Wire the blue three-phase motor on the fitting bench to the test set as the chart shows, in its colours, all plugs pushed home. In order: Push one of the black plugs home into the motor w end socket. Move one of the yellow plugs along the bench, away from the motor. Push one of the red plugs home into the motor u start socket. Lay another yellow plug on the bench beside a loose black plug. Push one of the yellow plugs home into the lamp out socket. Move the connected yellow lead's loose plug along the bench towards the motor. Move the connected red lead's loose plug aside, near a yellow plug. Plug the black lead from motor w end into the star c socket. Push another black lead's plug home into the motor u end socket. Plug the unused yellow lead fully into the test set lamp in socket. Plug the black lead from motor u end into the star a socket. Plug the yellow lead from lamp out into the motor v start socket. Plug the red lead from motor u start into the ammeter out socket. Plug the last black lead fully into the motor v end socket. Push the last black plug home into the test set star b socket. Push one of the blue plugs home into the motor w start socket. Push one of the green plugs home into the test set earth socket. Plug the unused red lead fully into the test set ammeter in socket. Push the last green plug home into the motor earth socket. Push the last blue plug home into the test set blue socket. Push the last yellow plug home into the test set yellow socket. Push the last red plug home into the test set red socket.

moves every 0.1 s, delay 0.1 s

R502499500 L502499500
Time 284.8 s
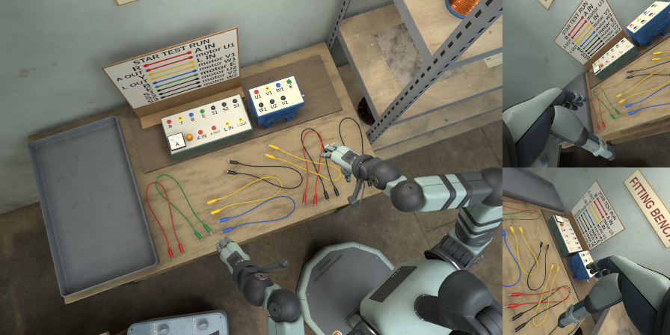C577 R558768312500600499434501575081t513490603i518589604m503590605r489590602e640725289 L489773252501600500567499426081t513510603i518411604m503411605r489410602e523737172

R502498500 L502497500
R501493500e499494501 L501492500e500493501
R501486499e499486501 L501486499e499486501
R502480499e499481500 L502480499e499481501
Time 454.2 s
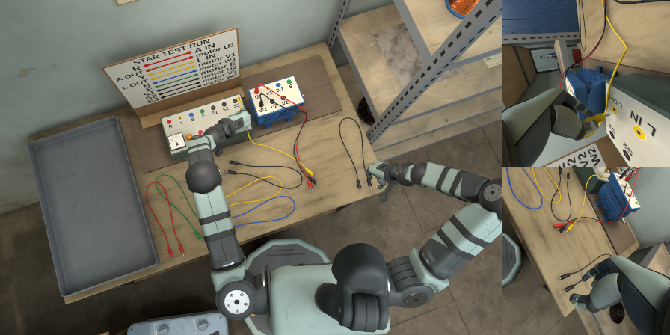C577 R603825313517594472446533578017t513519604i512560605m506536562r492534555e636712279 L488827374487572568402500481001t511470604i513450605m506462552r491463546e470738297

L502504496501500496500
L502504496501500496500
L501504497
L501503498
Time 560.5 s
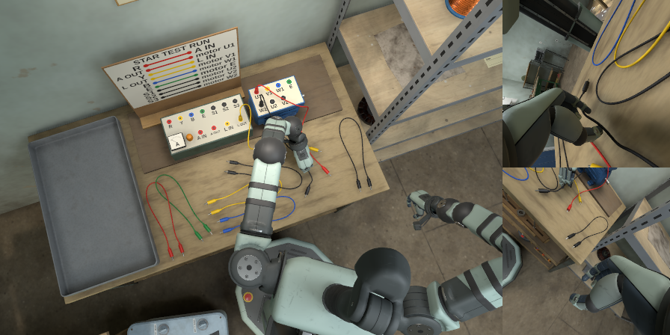C577 R632825289507594468474533591017t513519604i512560605m506536562r492534555e652712246 L545854336519598506468500595017t513481604i513440606m505463562r491466556e511756317

L495504506496500514500
L497504505496500512500
L497503504497500510500
L496501502498500507500
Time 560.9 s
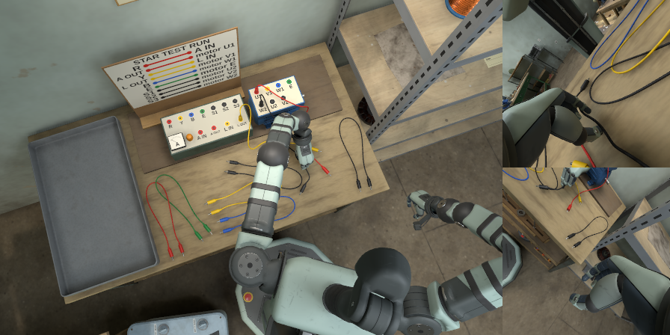C577 R632825289507594468474533591017t513519604i512560605m506536562r492534555e652712246 L543856339498600499468500595017t513481604i513440606m505463562r491466556e514765316

L494498499
L490495496500500501500
L486489494
L484484493
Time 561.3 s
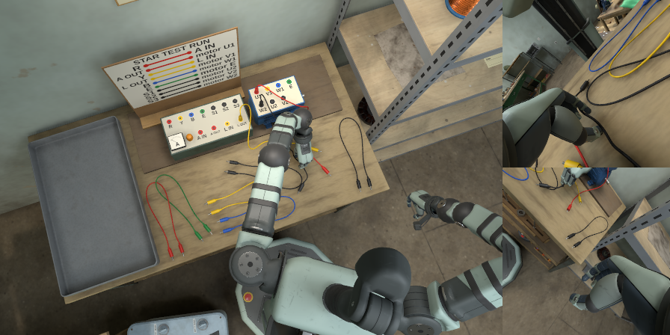C577 R632825289507594468474533591017t513519604i512560605m506536562r492534555e652712246 L541856339492600497468500595017t513481604i513440606m505463562r491466556e514765316

L485481494
L487480495
L490481496
L491482496
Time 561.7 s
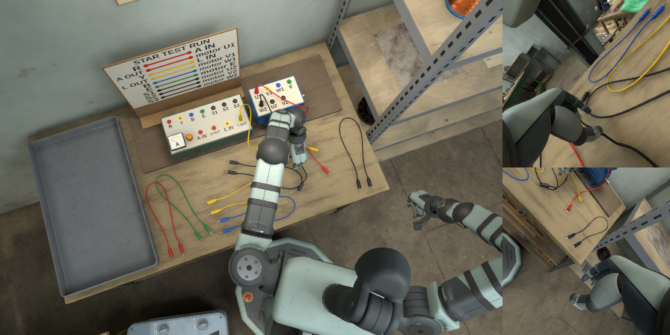C577 R632825289507594468474533591017t513519604i512560605m506536562r492534555e652712246 L535848337492600497468500595017t513481604i513440606m505463562r491466556e513754317

L493486497
L495490497
L497494498
hold
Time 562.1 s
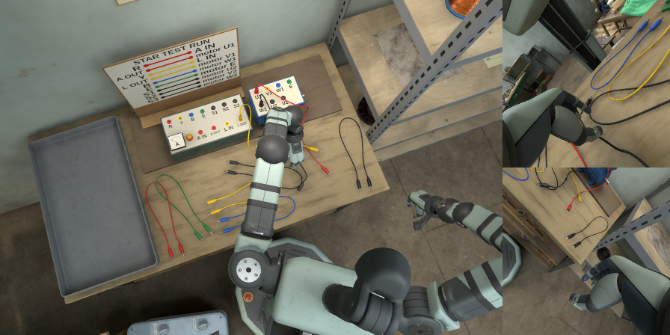C577 R632825289507594468474533591017t513519604i512560605m506536562r492534555e652712246 L532842336492600497468500595017t513481604i513440606m505463562r491466556e512747316

hold
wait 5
L499500499
hold
hold
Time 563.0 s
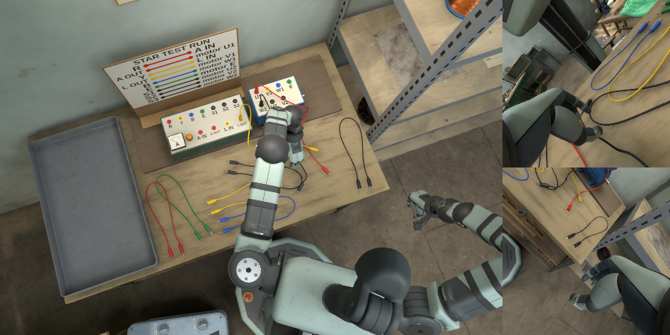C577 R632825289507594468474533591017t513519604i512560605m506536562r492534555e652712246 L532842336492600497468500595017t513481604i513440606m505463562r491466556e512747316

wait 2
Le496497500
hold
Le496497500
L499498498500499501500
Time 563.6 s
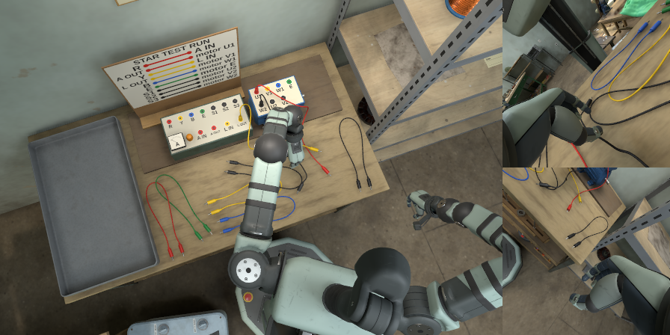C577 R632825289507594468474533591017t513519604i512560605m506536562r492534555e652712246 L532842336492600497468500595017t513481604i513440606m505463562r491466556e511745316

L501496497498497502500
L504496495496495505500
L508497492494491507500
L512499490493489509500
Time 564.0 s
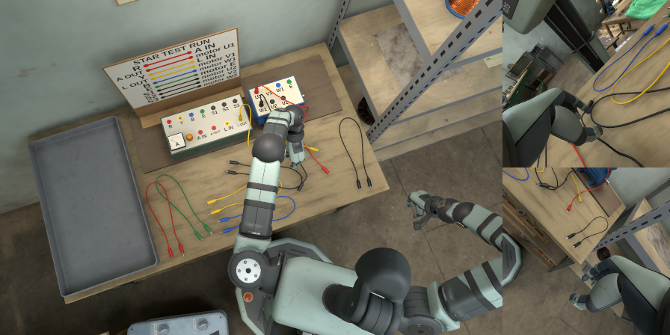C577 R632825289507594468474533591017t513519604i512560605m506536562r492534555e652712247 L532841335488599493464502593017t513481604i513440606m505463562r491466556e510745316

L512501489493488509500
L512503489493488509500
L511505490492488509500
L511506490492488509500
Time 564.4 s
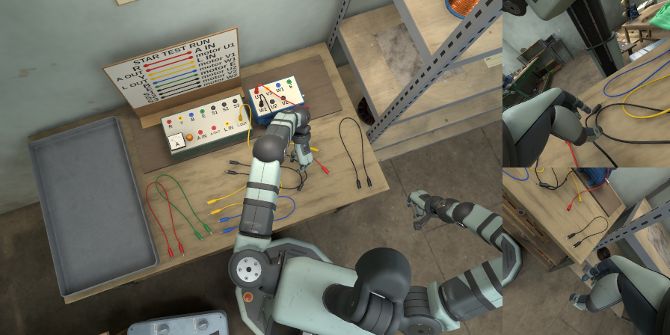C577 R632825289507594468474533591017t513519604i512560605m506536562r492534555e652712247 L538841331477595480448505585017t513481604i513440606m505463562r491466556e511749317

L510507490492488509500
L510508490492488510500
L509509490492488510500
L509510491493488509500
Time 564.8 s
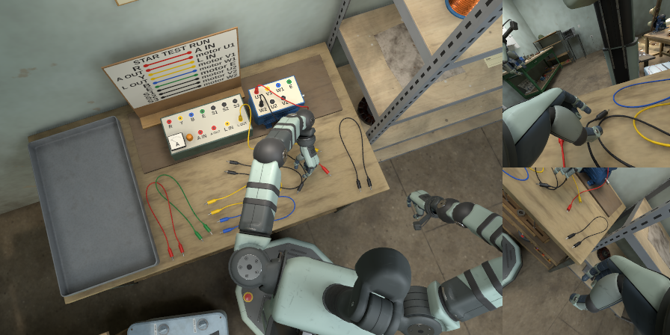C577 R632825289507594468474533591017t513519604i512560605m506536562r492534555e652712247 L542844326469588463432506573017t513481604i513440606m505463562r491466556e512758317

L508512492493488509500
L507513493493488509500
L505512494493489508500
L503512496494491506500
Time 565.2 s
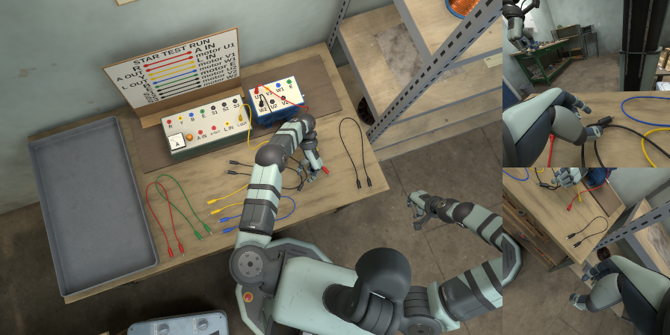C577 R632825289507594468474533591017t513519604i512560605m506536562r492534555e652712247 L546849323465578448419503559017t513481604i513440606m505463562r491466556e513768316

L501511497496494505500
L500508497497496503500
L499504498499498501500
hold
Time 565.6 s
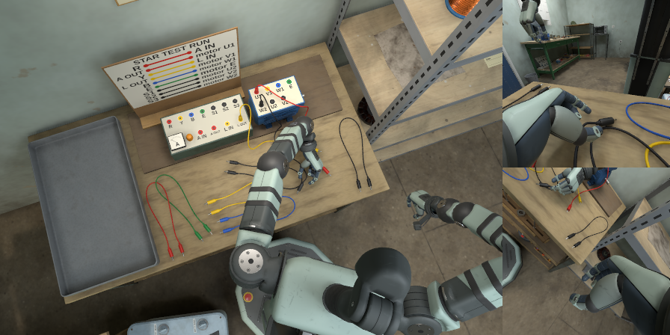C577 R632825289507594468474533591017t513519604i512560605m506536562r492534555e652712247 L548854322465571439413500550017t513481604i513440606m505463562r491466556e514777313

L499499499
hold
hold
L497499495506500497500i500503499
L494498491511499494500t500499500
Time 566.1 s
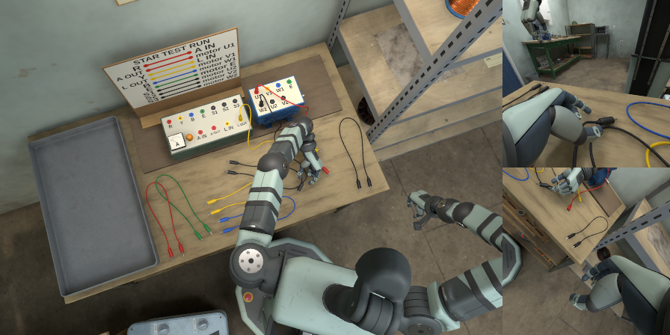C577 R632825289507594468474533591017t513519604i512560605m506536562r492534555e652712247 L548854322465571438413500550017t513481604i513440606m505463562r491466556e514778313

L492497489514499492500t500495500i500507499m500500499r500500499
L492499488516499491500t500499500i500501500m499500500r501500500
L493501490515499492500t500499500r501500500e481473504
L495504492512499493500m500500501r500500501
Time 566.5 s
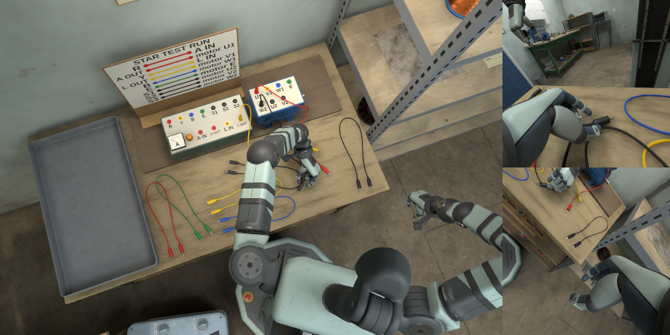C577 R631825289507594468474533591017t513519604i512560605m506536562r492534555e652712247 L545854318474585454413500548012t513479604i513445605m505463562r492466555e506761318

L497507496507500496500t500499500r499500500
L498508498
L500506499
L500502499
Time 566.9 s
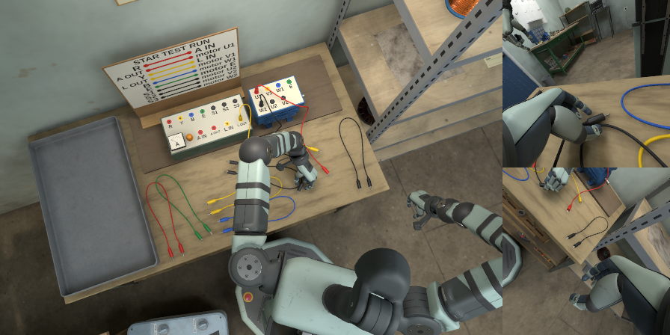C577 R631825289507594468474533591017t513519604i512560605m506536562r492534555e652712247 L544857316480591464412500548013t513479604i513444605m505463563r491466555e502758318

hold
hold
hold
L499499499t500497500i500503500
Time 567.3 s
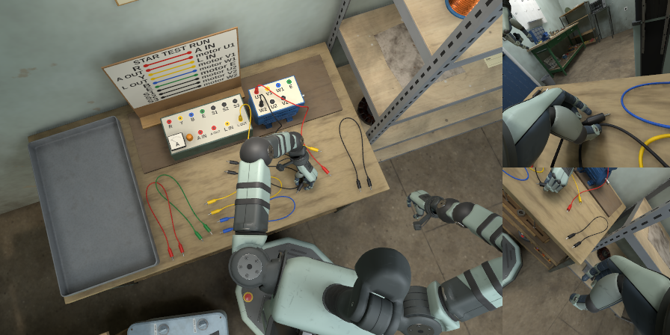C577 R632825289507594468474533591017t513519604i512560605m506536562r492534555e652712247 L544858316480591464412500548013t513478604i513443605m505463563r491466555e502758318

Lt500496500i500504500
Lt500496500i500504500
Lt500496500i500504500
Lt500497500i500504500
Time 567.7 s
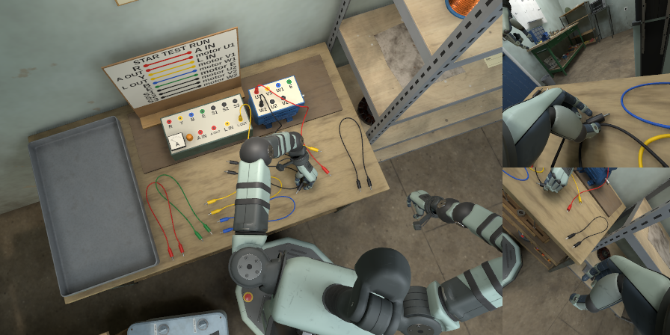C577 R632825289507594468474533591017t513519604i512560605m506536562r492534555e652712247 L544858316480591464412500548008t513475604i513447605m505463563r491466555e502758318

Lt499497500i500504500
Lt500497500i501505500
Lt500496500i501505500
Lt500498499i500502499
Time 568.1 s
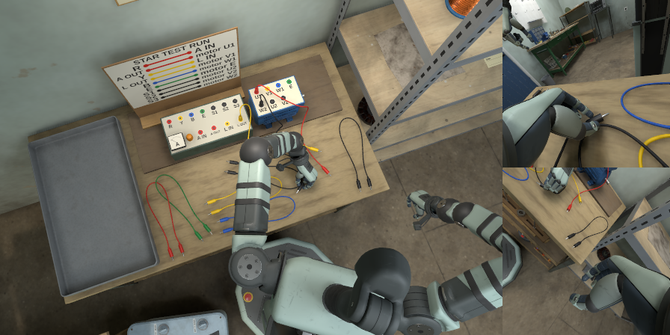C577 R632825289507594468474533591017t513519604i512560605m506536562r492534555e652712247 L544858316480591464412500548003t513472604i513451606m505463563r491466555e502758318

Lt501491497i501509496m500500498r500500499
Lt501487495i502513494m500500497r500500497
Lt501493498i501506498
Lt500495499i500503499m500500497
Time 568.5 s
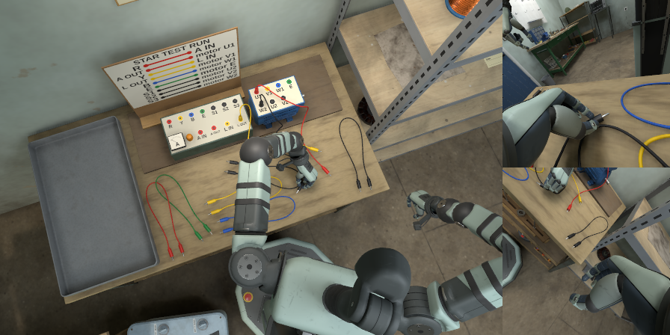C577 R632825289507594468474533591017t513519604i512560605m506536562r492534555e652712247 L544858316480591464412500548000t513470604i514454604m505463561r491466554e502758318

Lr500499498
hold
hold
Lt500497499i500503499
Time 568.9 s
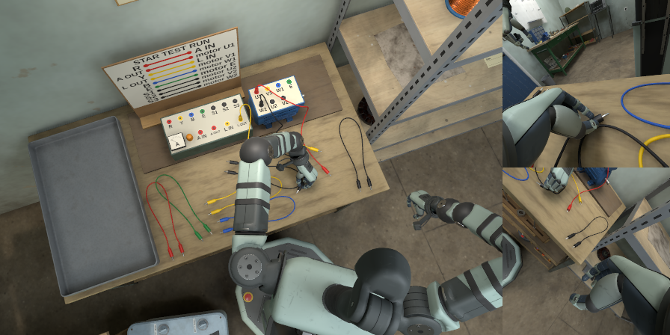C577 R632825289507594468474533591017t513519604i512560605m506536562r492534555e652712247 L544858316480591464412500548000t513470604i514453605m505463558r491465551e502758318

Lt500499500i500501500r500500501
Lt500501500i500499500
hold
Lt500501500i500499500
Lt500501500i500499500
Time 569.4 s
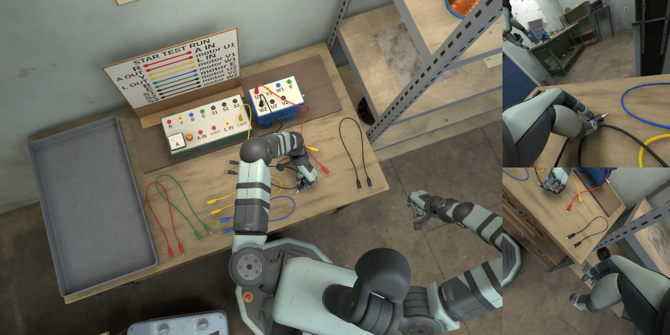C577 R632825289507594468474533591017t513519604i512560605m506536562r492534555e652712247 L544858316480591464412500548001t513471604i514452605m505463558r491465552e502758318

Lt500504500i499496500
Lt500506500i499495500
Lt500504500
Li500497500m500500502r500501501
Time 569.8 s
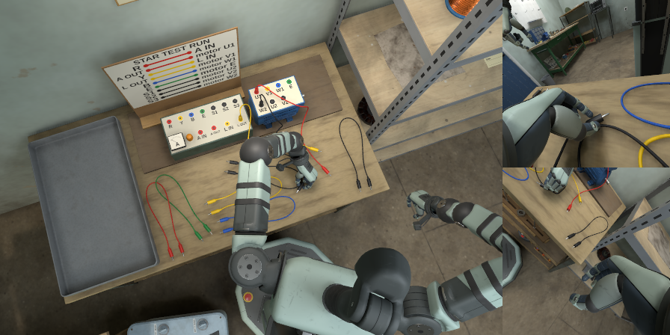C577 R632825289507594468474533591017t513519604i512560605m506536562r492534555e652712247 L544858316480591464412500548006t513474604i513449605m505463558r491465552e502758318

Li500498500r500501502
L499500499m500501503r500501503
L499501499i500499500m500500502
Li500499500
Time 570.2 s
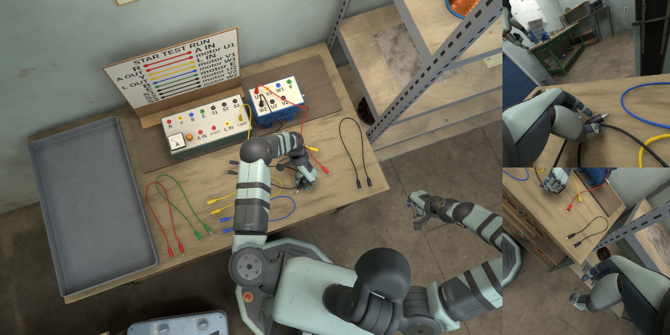C577 R632825289507594468474533591017t513519604i512560605m506536562r492534555e652712247 L544858316480591464412500548009t513476604i513446605m505463560r491466554e502758318

Lm500500501
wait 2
Lt500498500
Lt500496500i500503500
hold
Lt500496500
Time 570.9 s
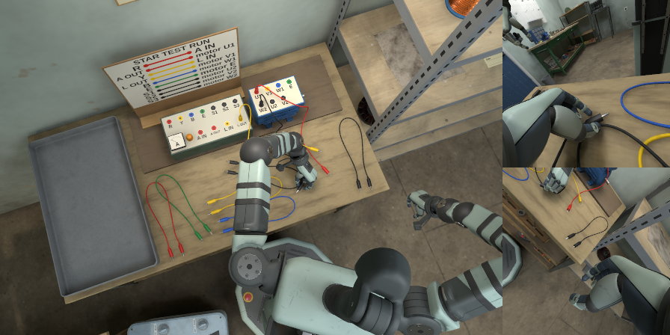C577 R632825289507594468474533591017t513519604i512560605m506536562r492534555e652712247 L544859316480591464412500548006t513474604i513446605m505464562r491466555e502758318

Lt500496500i500503500
Li500503500
Lt500496500i500503500
Lt500496499i500504499
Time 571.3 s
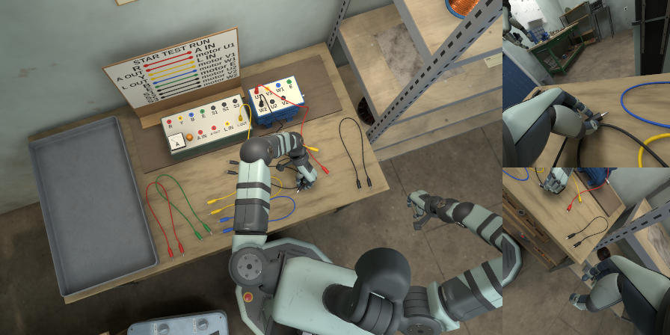C577 R632825289507594468474533591017t513519604i512560605m506536562r492534555e652712247 L544858316480591464412500548002t513471605i513449605m505464562r491466555e502758318

Lt501490497i502510497m500500498r500499498
Lt501486495i502514495m500500497r500500497
Lt500492498i501507498
Lt500494498m500500497r500500498
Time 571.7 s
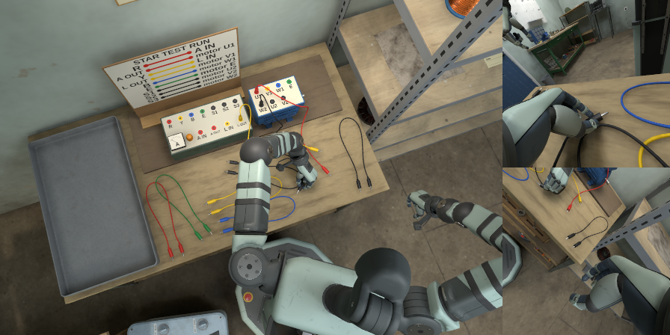C577 R632825289507594468474533591017t513519604i512560605m506536562r492534555e652712247 L544858316480591464412500548000t513469604i513451605m506463560r491466553e502758318

Lr500499498
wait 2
Lt500496499i500504499
Lt500499500i500501500
Lt500501500i500499500
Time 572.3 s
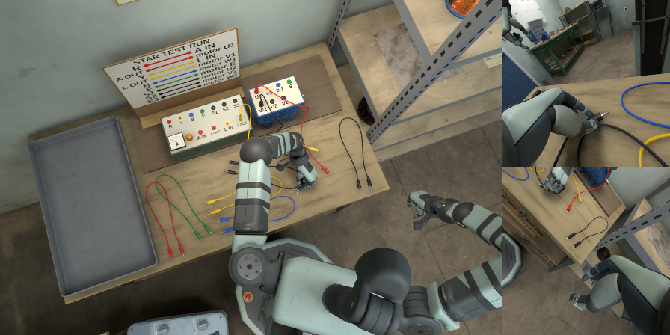C577 R632825289507594468474533591017t513519604i512560605m506536562r492534555e652712247 L544858316480591464412500548000t513469604i513450605m506463558r491465551e502758318

hold
Lt500501500i500499500
Lt500501500i500499500
Lt500504500i500496500
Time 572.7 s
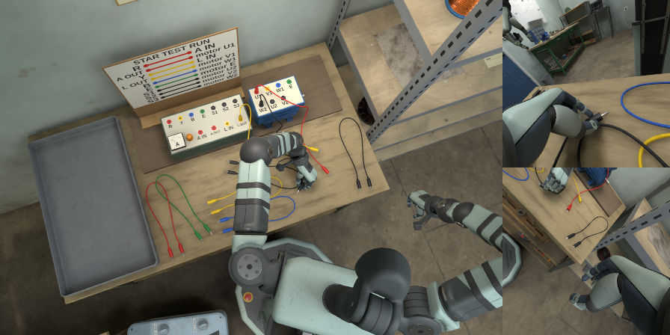C577 R632825289507594468474533591017t513519604i512560605m506536562r492534555e652712247 L544858316480591464412500548002t513471604i513449605m506463558r491465551e502758318

Lt500505500i500495500
Li499497500
Lt500503500m500500502r500501502
L500500499m500501503r500501503
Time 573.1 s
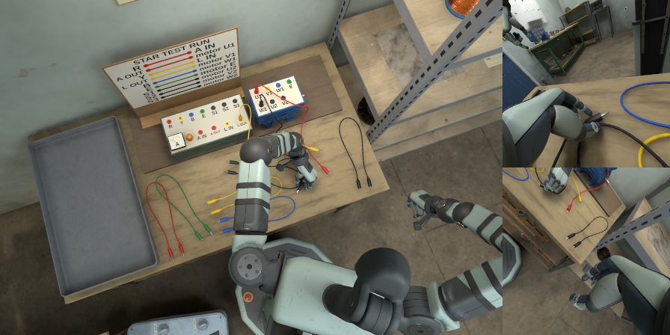C577 R632825289507594468474533591017t513519604i512560605m506536562r492534555e652712247 L544859316480591464412500548009t513475605i513445605m506463558r491465551e502758318

Lm500500504r500501504
L500501499m500500502
L500501499m500499501
Lm500499501
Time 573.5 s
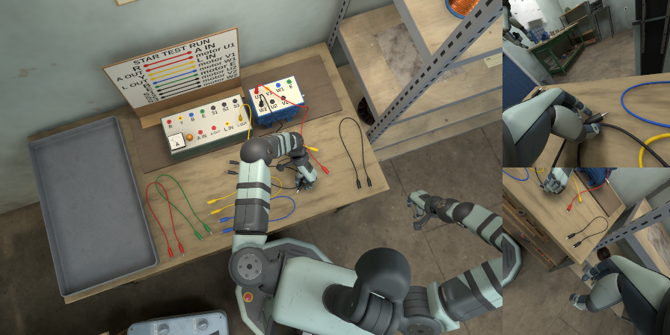C577 R632825289507594468474533591017t513519604i512560605m506536562r492534555e652712247 L544859316480591464412500548010t513477604i512444605m506464561r491467555e503759318

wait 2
Lt499497500i500503500
Lt500495500i501505500
Li501506500
Lt500494500i501506500
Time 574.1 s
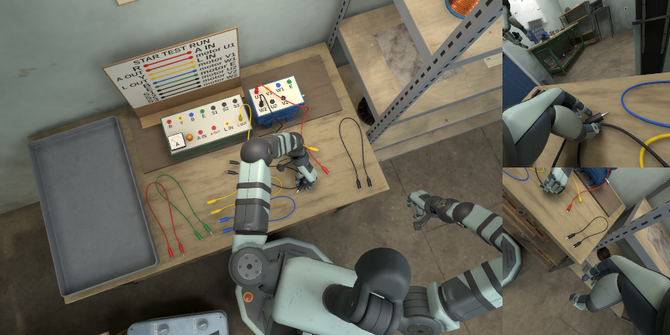C577 R632825289507594468474533591017t513519604i512560605m506536562r492534555e652712247 L545859316480591464412500548008t513475605i513447606m506463562r491467555e503759318

Lt499495500i500506500
Lt499494500i500500499
Lt500492498i501508498
Lt501484495i503516495m500500498r500499498
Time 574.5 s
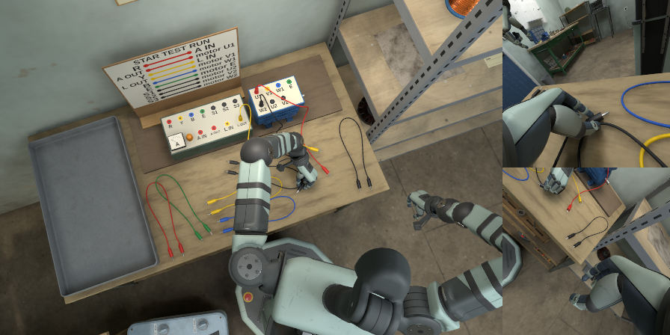C577 R632825289507594468474533591017t513519604i512560605m506536562r492534555e652712247 L545859316480591464412500548004t513473606i513450606m506463562r491467555e503759318

Lt502478491i504523491m500500497r500500497
Lt502477491i504523490
Lm500500497r500500498
Lr500500498
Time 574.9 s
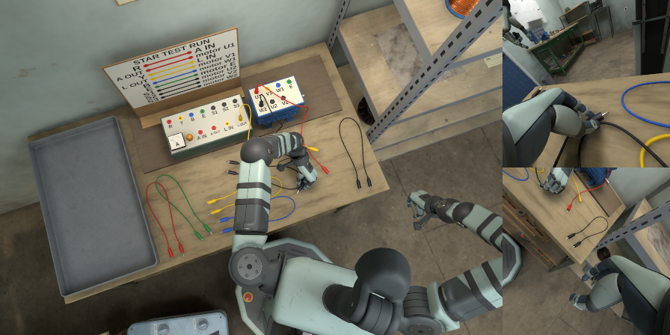C577 R632825289507594468474533591017t513519604i512560605m506536562r492534555e652712247 L545859316480591464412500548001t513471605i514452606m506463560r491466553e503759318

Lm500500497r500500498
Lr500500498
hold
Lm500500498r500499498
hold
L499500499
L501497498m500500498r500499499
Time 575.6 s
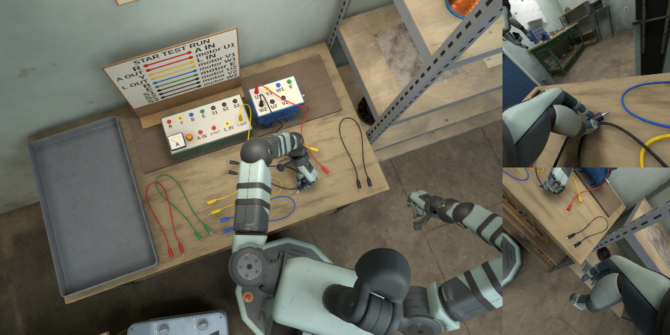C577 R632825289507594468474533591017t513519604i512560605m506536562r492534555e652712247 L545859316480591464412500548001t513471605i513452606m506463555r491465548e503759318

L503496497
L509496494t501481492i503519492m500499498r500499499
L513498491t501487496i502513496r500499499
L514501491i501512496
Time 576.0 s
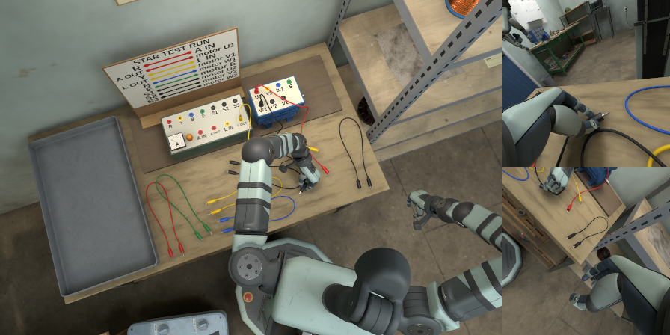C577 R631825289507594468474533591017t513519604i512560605m506536562r492534555e652712247 L548858315480591464412500548001t513471605i515452606m506462553r491464547e503758318

L512504492t501488496
L506503496
L501502499
Lt501485495i502513495
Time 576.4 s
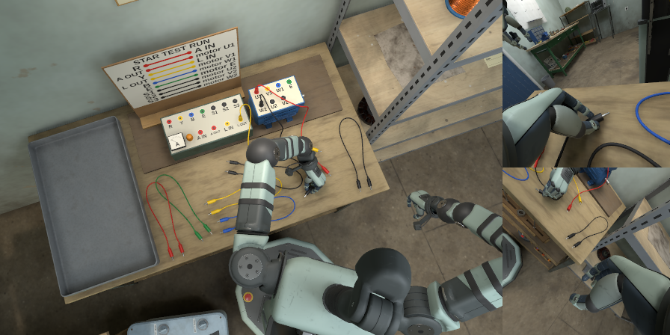C577 R632825289507594468474533591017t513519604i512560605m506536562r492534555e652712247 L552859312480591464412500548002t512472605i513452606m506462552r491464547e506759318

Lt501483494i503515494
L499501499t501481493i503517493
Lt501479492i503519492
Lt501477491i503521491
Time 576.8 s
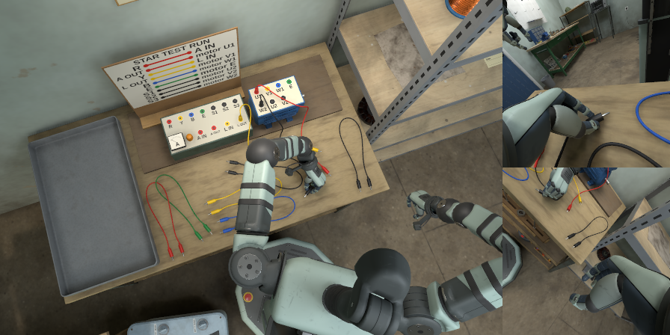C577 R632825289507594468474533591017t513519604i512560605m506536562r492534555e652712247 L552859313480591464412500548002t513472605i513452606m506462552r491464547e507759318

Lt502476491i504522490
Lt501480493i501520492
Lt501492497i501508497
Lt501500500i501500500
